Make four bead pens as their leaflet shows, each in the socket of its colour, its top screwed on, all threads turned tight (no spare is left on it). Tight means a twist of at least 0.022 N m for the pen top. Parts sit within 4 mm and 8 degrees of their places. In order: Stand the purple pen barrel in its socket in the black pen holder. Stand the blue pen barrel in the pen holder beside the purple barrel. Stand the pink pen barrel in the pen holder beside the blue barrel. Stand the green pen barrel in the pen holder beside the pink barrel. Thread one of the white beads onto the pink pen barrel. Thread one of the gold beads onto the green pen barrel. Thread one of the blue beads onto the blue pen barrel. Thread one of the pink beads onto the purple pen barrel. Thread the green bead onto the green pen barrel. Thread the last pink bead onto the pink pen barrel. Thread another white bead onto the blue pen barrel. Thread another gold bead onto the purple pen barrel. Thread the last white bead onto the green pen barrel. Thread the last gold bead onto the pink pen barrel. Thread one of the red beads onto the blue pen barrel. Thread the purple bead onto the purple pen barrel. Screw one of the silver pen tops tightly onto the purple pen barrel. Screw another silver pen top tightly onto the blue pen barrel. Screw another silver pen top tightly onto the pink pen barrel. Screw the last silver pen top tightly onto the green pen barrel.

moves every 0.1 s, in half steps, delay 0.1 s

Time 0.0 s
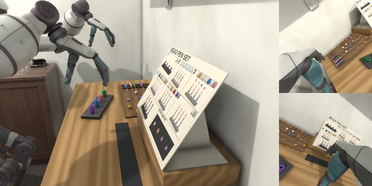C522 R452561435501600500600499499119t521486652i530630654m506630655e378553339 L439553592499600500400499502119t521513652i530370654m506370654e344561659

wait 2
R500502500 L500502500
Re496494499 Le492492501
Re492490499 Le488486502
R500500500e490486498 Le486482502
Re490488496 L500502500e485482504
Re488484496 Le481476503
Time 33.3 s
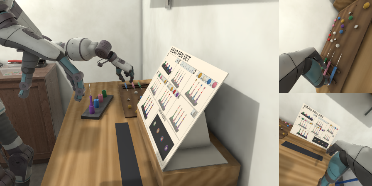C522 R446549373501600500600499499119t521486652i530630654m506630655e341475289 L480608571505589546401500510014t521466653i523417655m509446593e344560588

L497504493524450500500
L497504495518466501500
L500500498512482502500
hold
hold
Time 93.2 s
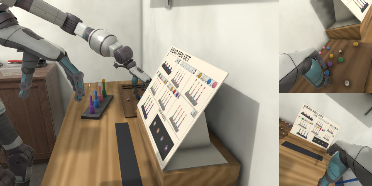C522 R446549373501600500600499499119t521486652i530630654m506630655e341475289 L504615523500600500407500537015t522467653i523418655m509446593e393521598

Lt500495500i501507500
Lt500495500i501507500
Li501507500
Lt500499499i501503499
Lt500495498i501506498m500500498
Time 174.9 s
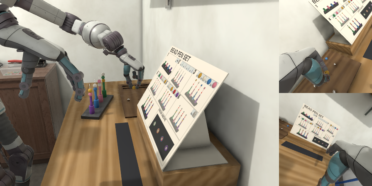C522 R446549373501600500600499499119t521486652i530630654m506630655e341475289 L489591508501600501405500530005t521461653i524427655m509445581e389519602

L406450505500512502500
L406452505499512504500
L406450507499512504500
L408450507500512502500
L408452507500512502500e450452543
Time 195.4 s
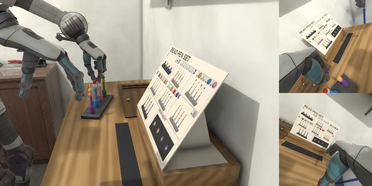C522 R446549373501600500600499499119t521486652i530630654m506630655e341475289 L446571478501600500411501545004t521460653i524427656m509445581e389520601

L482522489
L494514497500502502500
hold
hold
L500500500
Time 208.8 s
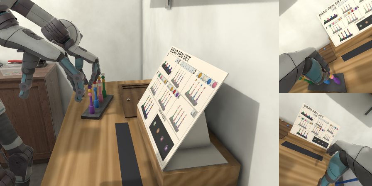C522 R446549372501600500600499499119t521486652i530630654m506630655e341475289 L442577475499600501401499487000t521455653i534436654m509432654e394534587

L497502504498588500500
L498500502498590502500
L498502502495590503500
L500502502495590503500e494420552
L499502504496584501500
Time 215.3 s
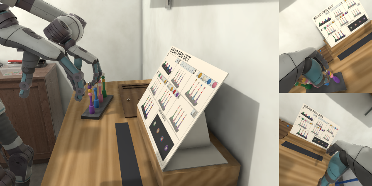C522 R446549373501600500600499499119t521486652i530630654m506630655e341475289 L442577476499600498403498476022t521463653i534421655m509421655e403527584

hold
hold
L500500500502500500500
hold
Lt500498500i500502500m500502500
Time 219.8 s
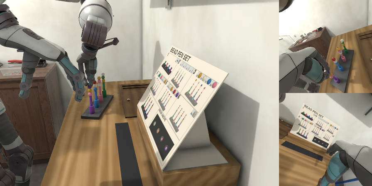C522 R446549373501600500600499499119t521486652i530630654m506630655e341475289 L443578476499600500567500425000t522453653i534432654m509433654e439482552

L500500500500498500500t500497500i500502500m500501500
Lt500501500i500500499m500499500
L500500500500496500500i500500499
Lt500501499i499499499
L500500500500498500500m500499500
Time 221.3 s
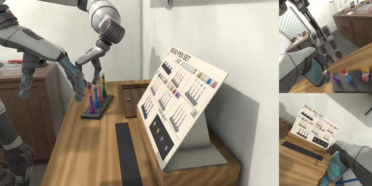C522 R446549373501600500600499499119t521486652i530630654m506630655e341475289 L443578476499600502591500540021t522462653i533421654m509421655e424488580

L497498504496396499500e430492592
L497498504496402499500
L498498502496410497500e442480569
L498500502496418499500
L498500502496430499500
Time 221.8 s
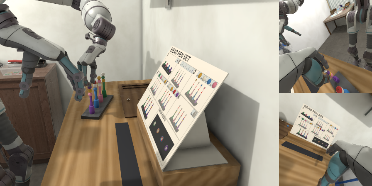C522 R446549373501600500600499499119t521486652i530630654m506630655e341475289 L442578477499600502527498596021t522462653i534421654m509421655e410484598

L498498500496436497500
L496500499498440498500e458524534
L494498499498438498500e448558532
L496500501498438498500
L498498500498436498500
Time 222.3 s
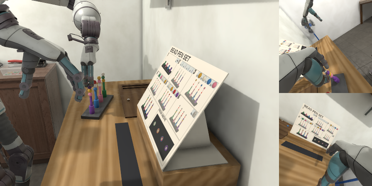C522 R446549373501600500600499499119t521486652i530630654m506630655e341475289 L442578477498600501470499595021t522462653i534421654m509421655e400491605

L498500498498432498500
L498500498501428496500
L500500498501424496500
L499498496501412496500
L498500498500402498500e519580446
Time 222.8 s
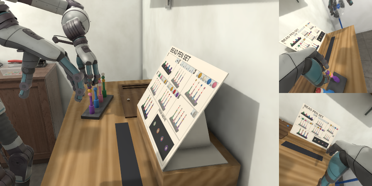C522 R446549373501600500600499499119t521486652i530630654m506630655e341475289 L442578477498600500419498558021t522462653i534421654m509421655e395507603

L499500496501396496500
L501498494503398496500e549576409
L499500494504406499500e554564406
L501498496504424499500
L498500498504456499500
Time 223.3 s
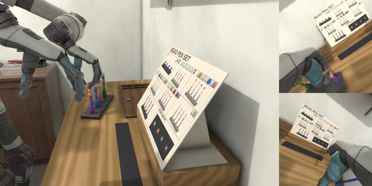C522 R446549373501600500600499499119t521486652i530630654m506630655e341475289 L442578476499600498403498475021t522462653i534421654m509421655e404525584

L498500500504484499500
L500498500
hold
Li500502500m500502500
Lt499497501i500504500m500505500
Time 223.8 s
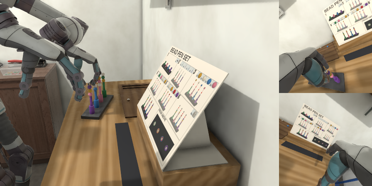C522 R446549373501600500600499499119t521486652i530630654m506630655e341475289 L441578476499600500407499463021t522462653i534421654m509421655e406527581

L500500500500502500500i500505500m500505500
L500500500500504500500t500496500i500505500m500505500
Lt500494500i500505500m500505500
L500500500500502500500i500505500m500505500
L500500500500510500500t500495500i500505500m500505500
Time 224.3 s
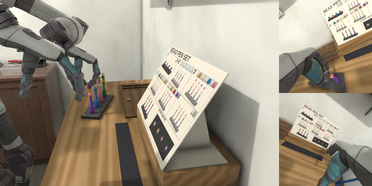C522 R446549373501600500600499499119t521486652i530630654m506630655e341475289 L441578476499600500406499465008t521457653i534429655m509429655e405527582

L500500500500536500500t500499500i500501500m500505500e492464539
L500500502500566500500t500496499i500501499m500501499
L501500506500588500500t501492497i499503498m500502498e465424588
L499502506498598502500t501487496i499506498m500503497
L499500504498602502500m500505497e458416580
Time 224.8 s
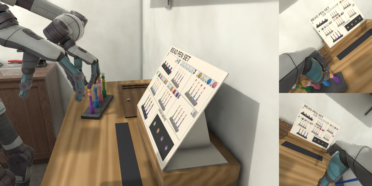C522 R446549373501600500600499499119t521486652i530630654m506630655e341475289 L441578476500600502401499514002t522454653i534431654m509432654e400513597

L501498504496600501500
L504498503496590501500t500491497i498506498e485422544
L502498502495580503500
L504498503495572503500m499505498
L506498503496566501500
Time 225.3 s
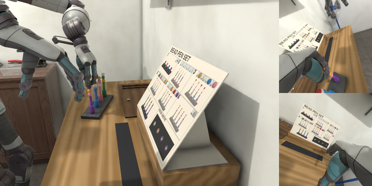C522 R446549373501600500600499499119t521486652i530630654m506630655e341475289 L441578477500600502443499582001t522453653i534431655m509432654e398494606

L504498501498560502500e530442489
L502498500500558502500e542438479
L504498499500558502500
L504500499499558504500
L504500499499558504500e533488469
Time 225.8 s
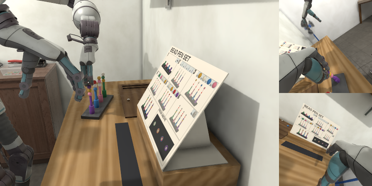C522 R446549373500600500600500499119t521486652i530630654m506630655e341475289 L442578477501600501494499600001t522453653i533431655m508433654e407483602

L502498498500562502500
L502498498500574502500e540512456
L500502498502586502500
L503500496502594502500e560516429
L503500494502600502500
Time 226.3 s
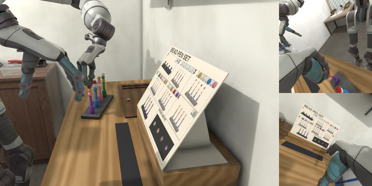C522 R446549373501600500600499499119t521486652i530630654m506630655e341475289 L442578477501600500556500583001t522453653i533431655m508433654e417485590

L503498494502604502500e570502408
L501498494502606500500
L501498496504606501500e561488403
L499500496504604501500m500503499
L499498496504604501500e548480409
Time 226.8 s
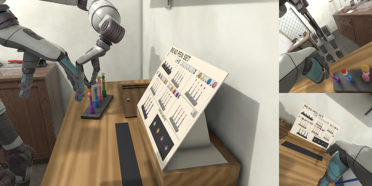C522 R446549373501600500600499499119t521486652i530630654m506630655e341475289 L443578476500600498600500504001t522453653i533431655m508433654e432485567

L499502496504604499500
L499498496504598499500e534474429
L498500498504584499500
L498498500504554499500
L498500500502524500500
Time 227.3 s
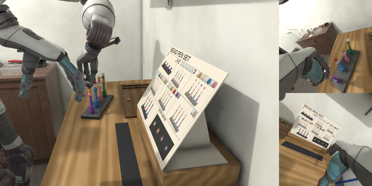C522 R446549372501600500600499499119t521486652i530630654m506630655e341475289 L443578476499600499571500429001t522453653i533431655m509432654e439480553

L500498500502506500500t499492498
Lt499494498i499505498m500502499
hold
L500500500
Lt500495498i499504499
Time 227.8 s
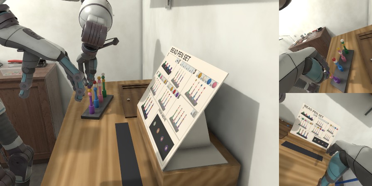C522 R446549373501600500600499499119t521486652i530630654m506630655e341475289 L443578476499600500567501426001t521454653i533431654m509432654e439480552

Lt500498500i500501500m500501500
L500500500500498500500t500500501i500499500m500499500
L500500500500496500500t500501500
Li500499500m500499500
L500500500500498500500i500499500m500499500
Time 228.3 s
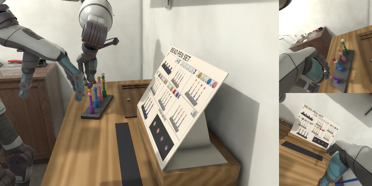C522 R446549373501600500600499499119t521486652i530630654m506630655e341475289 L443578476499600500568501427004t521455653i534430655m509431654e439480552

L500500500500494500500t500502500i500498500m500497500
L500500500500472500500t500506500i500494500m500492500e494502513
L500500502500444500500t500507500i500491499m500489500
L502500502500418500500e479516551
L501502504498404500500i500497500m500497500
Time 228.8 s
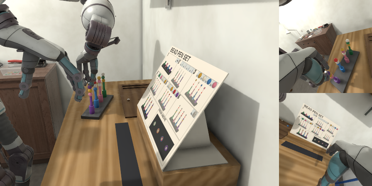C522 R446549372501600500600499499119t521486652i530630654m506630655e341475289 L443577476500600501586501448019t521461653i534422654m508422654e437482557

L501500504498398500500i500500501e463518579
L501498506498396500500m501501500
L501500504498394502500i500501500e446510592
L499502504498396502500
L499498504496396499500e436502595
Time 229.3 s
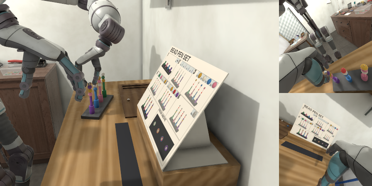C522 R446549373501600500600499499119t521486652i530630654m506630655e341475289 L443578476499600502593500538021t521462653i534421655m509421654e426486578

L497500504496396499500
L497500504496400499500e433488584
L497500504496408499500
L498496502496418497500
L496500501496428497500e463476542
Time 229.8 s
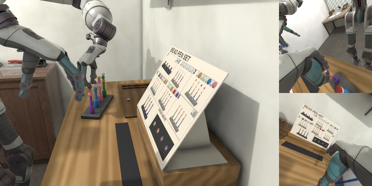C522 R446549373501600500600499499119t521486652i530630654m506630655e341475289 L443578477499600502530499595021t521462653i534421654m509421654e411482597

L498500500498436498500
L496500499498440500500e462514532
L496498499498442500500e447556536
L495500503498440498500
L498500502499440496500
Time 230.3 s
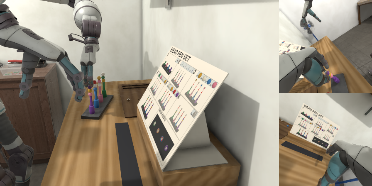C522 R446549372501600500600499499119t521486652i530630654m506630655e341475289 L442578477498600501474499596021t521462653i534421654m509421654e402487605

L498500500499436496500
L498502498500430498500
L498500498500426498500
L498498498501418496500
L498500498501406496500e513580458
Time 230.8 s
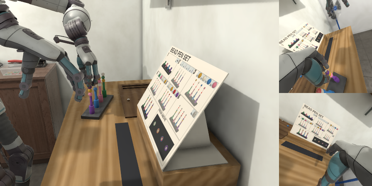C522 R446549373501600500600499499119t521486652i530630654m506630655e341475289 L441578477498600500423498563021t521462653i534421654m509421654e396503604

L499500496501398496500
L501500494503394496500e547586414
L501498494504402499500e556566406
L499498494504414499500
L498500498504442499500e533542433
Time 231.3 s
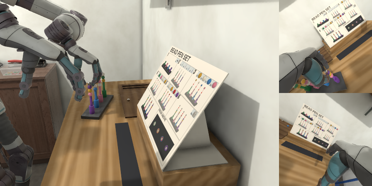C522 R446549373501600500600499499119t521486652i530630654m506630655e341475289 L442578476499600498402498480021t521462653i534421654m509421654e405522586

L498502500504474499500
hold
hold
L498502500502502500500
Lt500497500i500504500m500504500
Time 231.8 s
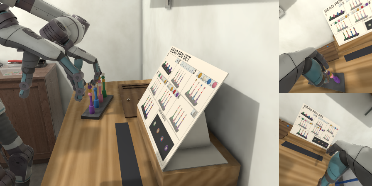C522 R446549373501600500600499499119t521486652i530630654m506630655e341475289 L441578476500600499407499463021t521462653i534421654m509421654e408524581

L500500498500504500500t500496500
Lt500496500i500505500m500505500
L500500502500504500500t500496500i500505500m500505500
L500500502500508500500t500496500i500505500m500505500
L500500502500532500500t500496500i500505500m500505500
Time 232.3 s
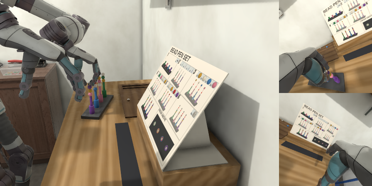C522 R446549373501600500600499499119t521486652i530630654m506630655e341475289 L441578476499600500406499466009t521457653i534428655m510427654e407523583

L500500500500562500500t500496500i500505500m500505500
L501500504500586500500t500501500i500501500m499500500e464426583
L501500506498598500500t501496499i499502499m499501499
L501498506498602502500t501491497i499503498m499503498e456414582
L499500504498600502500t501488496i499505498m500505498
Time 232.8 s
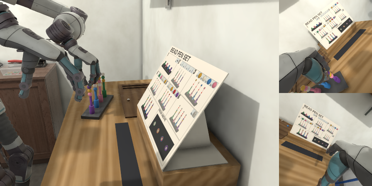C522 R446549373501600500600499499119t521486652i530630654m506630655e341475289 L441578476500600502405499531004t522455653i534431655m509431654e400507600

L504498503496590501500i499505498e483422544
L504498503495580503500
L504498503495574503500
L504498501495566503500
L504498501498558502500
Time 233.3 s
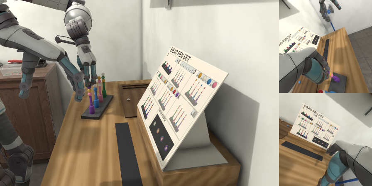C522 R446549373501600500600499499119t521486652i530630654m506630655e341475289 L441578477500600501452499588000t522452652i534431654m509432654e400489605

L504498501498556502500e538436480
L502498500500554502500
L504498501500554502500
L502500498499556504500e533484471
L502500500500556502500
